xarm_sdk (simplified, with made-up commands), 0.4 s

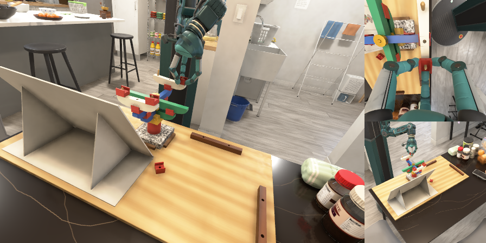R 327 -24 221, -4 -5 -100, -52 85 -2, 24, tips 0 -21 152, 19 11 151, -15 9 150. Base. Camera 955 -104 444, -83 13 -54, 8 99 12
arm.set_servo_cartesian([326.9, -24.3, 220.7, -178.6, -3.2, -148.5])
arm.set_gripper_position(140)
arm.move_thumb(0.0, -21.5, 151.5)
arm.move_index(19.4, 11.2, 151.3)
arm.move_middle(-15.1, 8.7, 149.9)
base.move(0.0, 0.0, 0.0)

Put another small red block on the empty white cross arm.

arm.set_servo_cartesian([326.8, -24.4, 223.4, -178.7, -3.3, -148.5])
arm.set_gripper_position(55)
arm.move_thumb(1.0, -10.0, 147.1)
arm.move_index(7.4, -1.3, 144.3)
arm.move_middle(-10.6, 5.2, 147.9)
base.move(-0.1, 0.0, 0.0)
